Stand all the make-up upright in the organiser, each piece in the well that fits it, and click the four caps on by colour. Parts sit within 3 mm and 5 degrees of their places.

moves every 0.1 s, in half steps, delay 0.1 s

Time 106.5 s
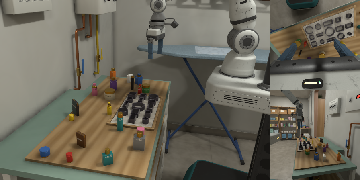C521 R528569537501600500457501410110e598449533

hold
B500500503
B500500512
B500500527
R500500498 B500500544
B500500560
R500500498 B500501574
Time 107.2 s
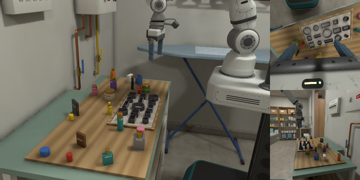C521 R528569531501600500461501408110e598449531

B501501587
R502500498 B502502599
B502503607
B501502614
R504496501 B502504615
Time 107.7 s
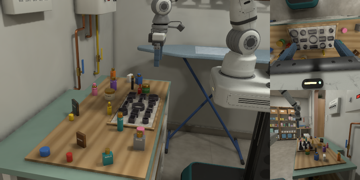C521 R530570506501600501483501401110e598449523

R500500498500498500500 B503507609
B501504599
B499504593
B500508580
R494504493 B499508568
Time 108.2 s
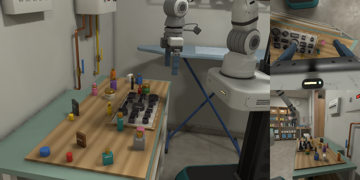C521 R539569477500600501513500401110e599449512

B498507557
B499509542
R495502497500502500500
B502509511
R500498508 B508510491
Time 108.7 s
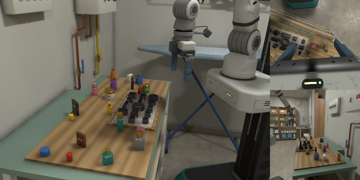C521 R545569466500600501523501403110e602449507

B514509468
B519509442
R498500502 B523508416
R498500502 B526506396
R497500503 B527505382
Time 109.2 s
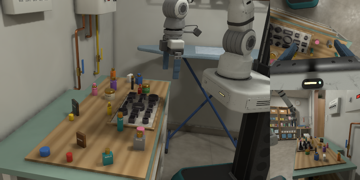C521 R535569471500600501517501401110e595449508

R497500503500502500500 B527504374
B526503375
B524501385
B520500402
R502500500 B513500422
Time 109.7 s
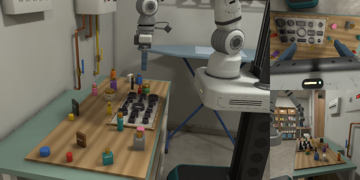C521 R512569497501600501490501401110e580449516

B508497452
R502500500500498500500
hold
hold
R500500498
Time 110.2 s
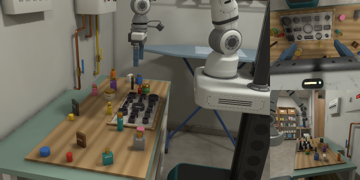C521 R508569507501600501480501402110e576449520

hold
hold
hold
hold
R490512500 B500500500
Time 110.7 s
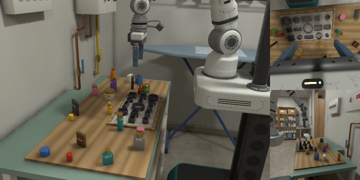C521 R507569507501600501480501402110e576449520

R477528499
R455556501
R439576501500500500460
R431588501500500500460
R426590500500502500460
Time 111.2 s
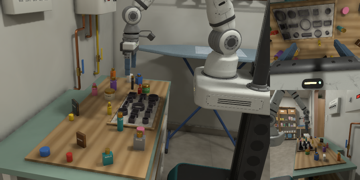C521 R498581507501600501480501402105e563453519

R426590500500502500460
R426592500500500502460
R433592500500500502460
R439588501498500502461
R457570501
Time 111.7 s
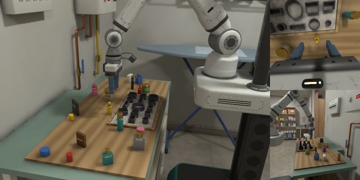C521 R480605507501600501479501402060e538470516

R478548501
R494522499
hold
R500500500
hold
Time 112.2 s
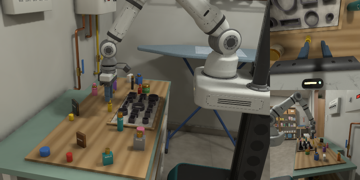C521 R475614507501600500479500402034e529479515

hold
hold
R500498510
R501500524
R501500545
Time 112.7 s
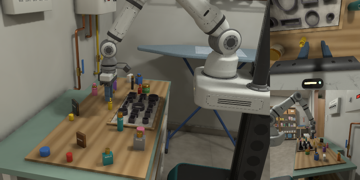C521 R475614508501600500479500402034e529479515

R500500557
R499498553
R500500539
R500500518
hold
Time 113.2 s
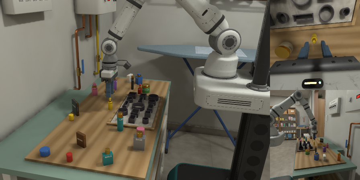C521 R476614519501600500479500402034e529478522

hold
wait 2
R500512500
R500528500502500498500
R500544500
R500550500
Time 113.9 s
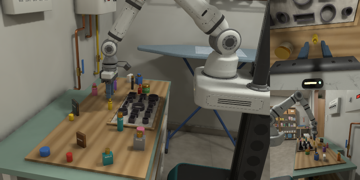C521 R475616520501600500479501402034e527480522

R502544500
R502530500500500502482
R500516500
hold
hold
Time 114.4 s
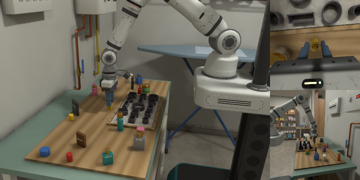C521 R476625519501600501480501402032e522486522

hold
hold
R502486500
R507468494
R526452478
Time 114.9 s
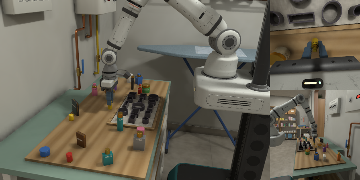C521 R476624520501600501479501402019e523486522

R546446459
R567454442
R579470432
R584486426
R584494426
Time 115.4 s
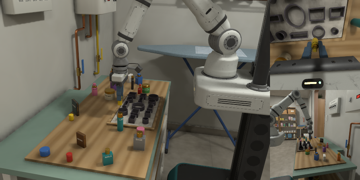C521 R490614507501600501479501402019e533474515

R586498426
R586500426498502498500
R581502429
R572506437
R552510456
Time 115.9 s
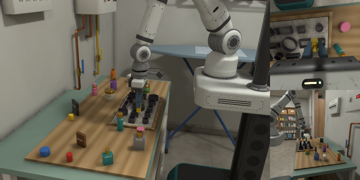C521 R511613489501600501479501402019e543468503

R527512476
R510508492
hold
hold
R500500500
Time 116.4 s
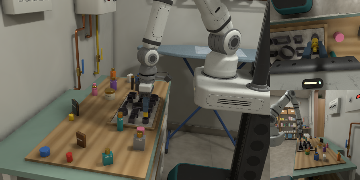C521 R517615485501600500479501402019e545468498

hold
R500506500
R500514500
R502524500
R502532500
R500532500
